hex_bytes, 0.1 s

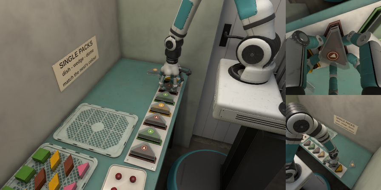R 146 622 862, 0 100 0, -100 0 1, 55, tips 0 -35 146, 34 -10 146, 22 28 146, -22 29 146, -35 -11 146. Base. Camera 662, 0 62 78, 100 0 0

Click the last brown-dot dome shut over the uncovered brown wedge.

8038017F8800800800A538007B781485E7EC81C83C84F8167CC85481A7A57E681A800800800
